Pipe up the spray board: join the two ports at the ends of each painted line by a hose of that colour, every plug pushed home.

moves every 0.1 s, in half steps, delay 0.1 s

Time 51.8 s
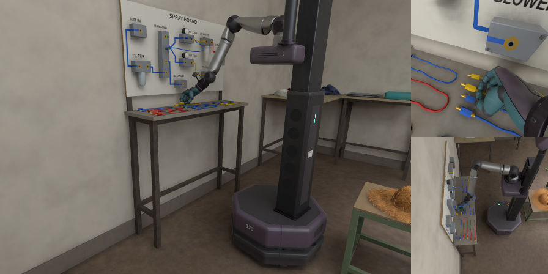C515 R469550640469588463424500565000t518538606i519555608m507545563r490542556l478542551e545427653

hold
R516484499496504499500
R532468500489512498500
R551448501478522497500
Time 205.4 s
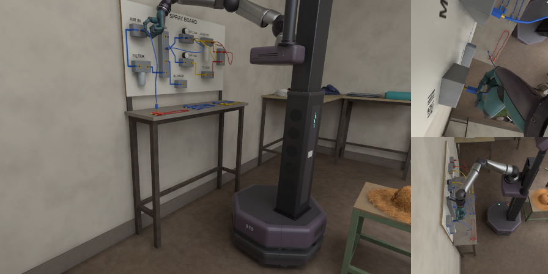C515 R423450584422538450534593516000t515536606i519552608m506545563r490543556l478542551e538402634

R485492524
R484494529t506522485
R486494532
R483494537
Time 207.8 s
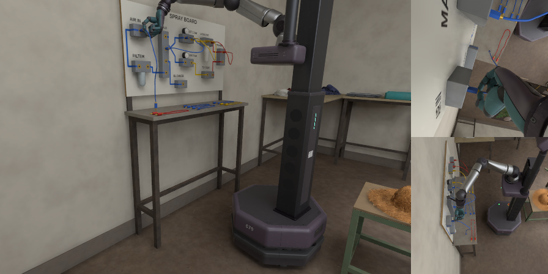C515 R421449586418537456534593515000t514538607i519553609m506545563r490543556l478542551e537401632

hold
hold
hold
hold
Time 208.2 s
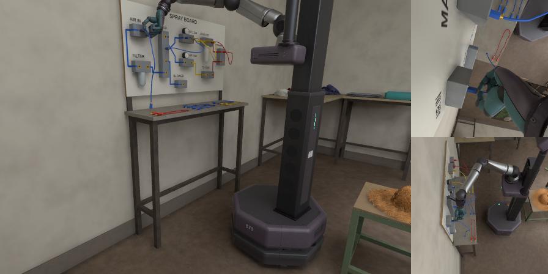C515 R421449586418537456534593515000t514538607i519553609m506545563r490543556l478542551e537401632

hold
hold
hold
hold
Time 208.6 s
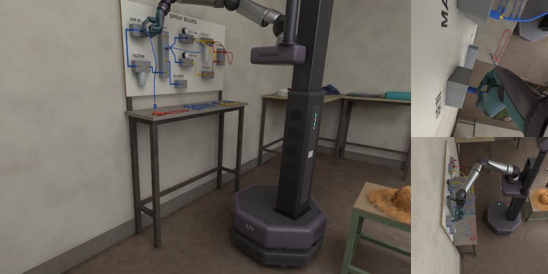C515 R421449586418537456534593515000t514538607i519553609m506545563r490543556l478542551e537401632

hold
hold
hold
hold
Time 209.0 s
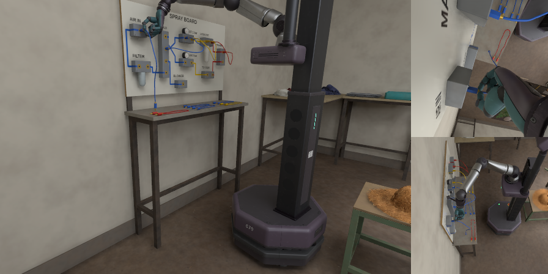C515 R421449586418537456534593515000t514538607i519553609m506545563r490543556l478542551e537401632

hold
hold
hold
hold
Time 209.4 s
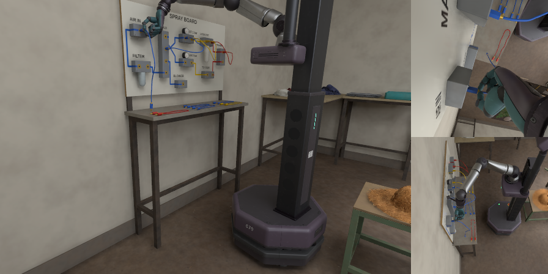C515 R421449586418537456534593515000t514538607i519553609m506545563r490543556l478542551e537401632

hold
hold
hold
hold
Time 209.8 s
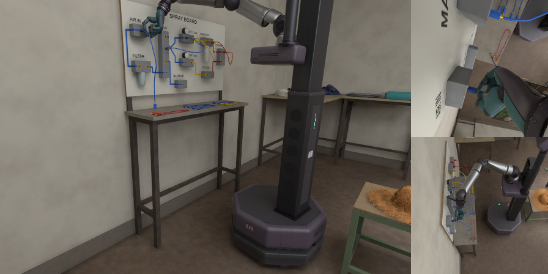C515 R421449586418537456534593515000t514538607i519553609m506545563r490543556l478542551e537401632

hold
hold
hold
hold
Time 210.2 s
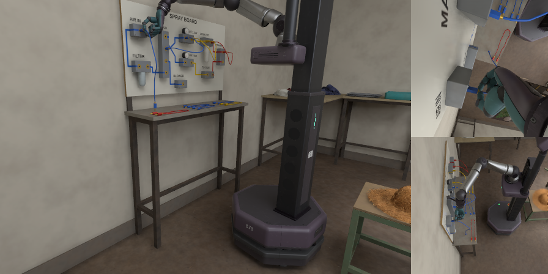C515 R421449586418537456534593515000t514538607i519553609m506545563r490543556l478542551e537401632

hold
hold
hold
hold
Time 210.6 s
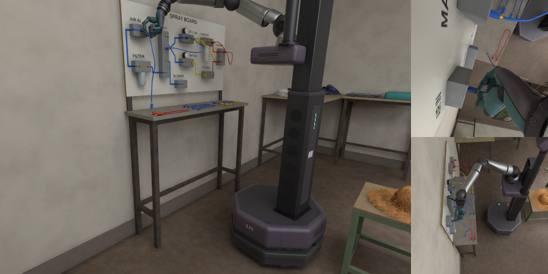C515 R421449586418537456534593515000t514538607i519553609m506545563r490543556l478542551e537401632

hold
hold
hold
hold
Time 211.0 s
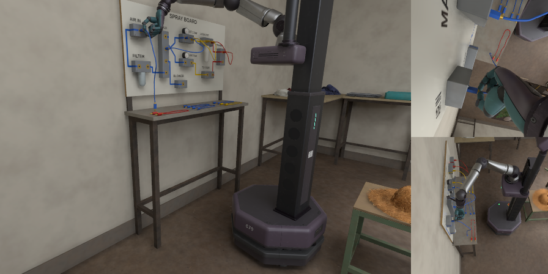C515 R421449586418537456534593515000t514538607i519553609m506545563r490543556l478542551e537401632

hold
hold
hold
hold
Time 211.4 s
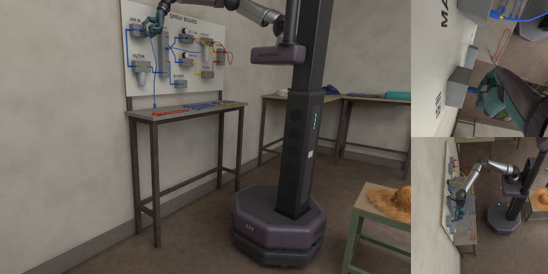C515 R421449586418537456534593515000t514538607i519553609m506545563r490543556l478542551e537401632

hold
hold
hold
hold
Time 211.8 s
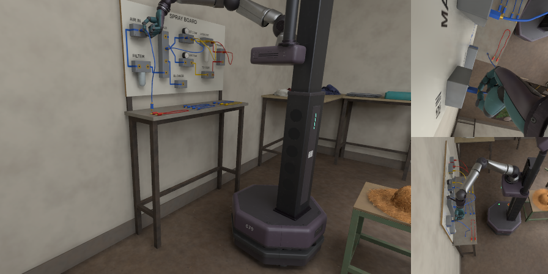C515 R421449586418537456534593515000t514538607i519553609m506545563r490543556l478542551e537401632

hold
hold
hold
hold
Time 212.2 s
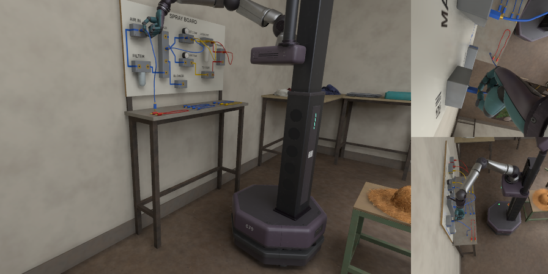C515 R421449586418537456534593515000t514538607i519553609m506545563r490543556l478542551e537401632

hold
hold
hold
hold
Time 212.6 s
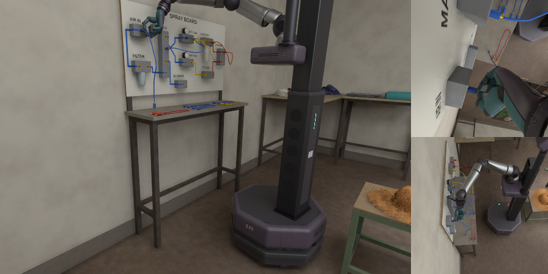C515 R421449586418537456534593515000t514538607i519553609m506545563r490543556l478542551e537401632

hold
hold
hold
hold
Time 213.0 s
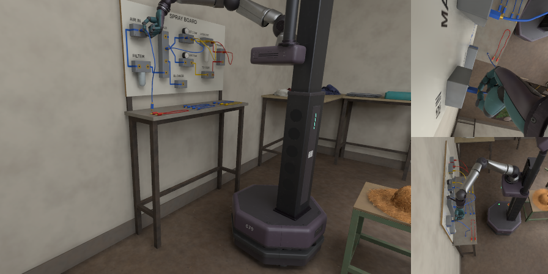C515 R421449586418537456534593515000t514538607i519553609m506545563r490543556l478542551e537401632

hold
hold
hold
hold
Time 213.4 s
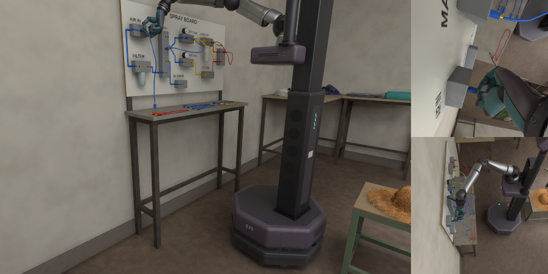C515 R421449586418537456534593515000t514538607i519553609m506545563r490543556l478542551e537401632

hold
hold
hold
hold
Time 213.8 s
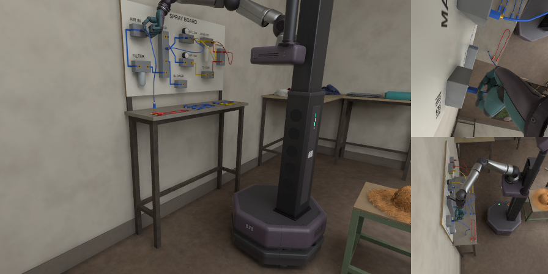C515 R421449586418537456534593515000t514538607i519553609m506545563r490543556l478542551e537401632

hold
hold
hold
hold
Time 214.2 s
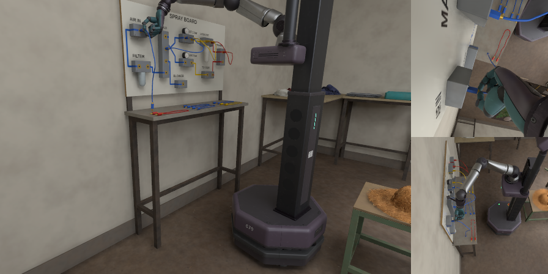C515 R421449586418537456534593515000t514538607i519553609m506545563r490543556l478542551e537401632

hold
hold
hold
hold
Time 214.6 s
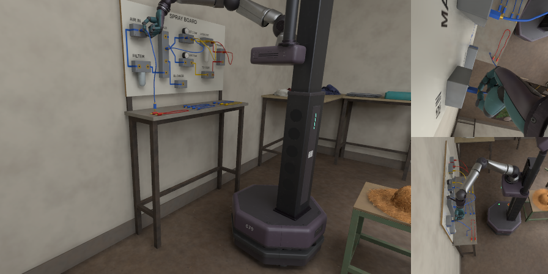C515 R421449586418537456534593515000t514538607i519553609m506545563r490543556l478542551e537401632

hold
hold
hold
hold
